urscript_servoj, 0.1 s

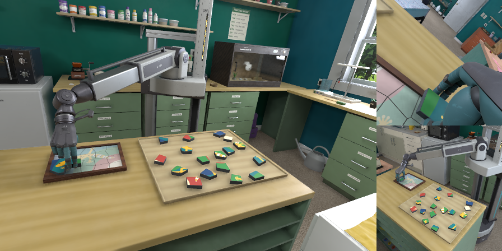R joints 28 78 240 41 -57 -70, 785 -261 51, 10 4 -99, 89 43 11, 38, tips 15 18 122, 24 71 123, 7 71 123, -8 29 64, -17 31 56. Torso joints 703. Base. Camera 1405 136 490, -92 0 -38, -4 100 9
servoj([0.4890, 1.3675, 0.240, 0.7169, -0.9953, -1.2277])
rq_move(151)
set_thumb([0.015, 0.018, 0.122])
set_index([0.024, 0.071, 0.123])
set_middle([0.007, 0.071, 0.123])
set_ring([-0.008, 0.029, 0.064])
set_little([-0.017, 0.031, 0.056])
set_torso([0.703])
set_base([0.000, 0.000, 0.0000])

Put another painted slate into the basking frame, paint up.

servoj([0.4903, 1.3600, 0.243, 0.7233, -0.9943, -1.2321])
rq_move(191)
set_thumb([0.015, 0.029, 0.120])
set_index([0.023, 0.065, 0.122])
set_middle([0.006, 0.066, 0.121])
set_ring([-0.008, 0.029, 0.063])
set_little([-0.016, 0.031, 0.056])
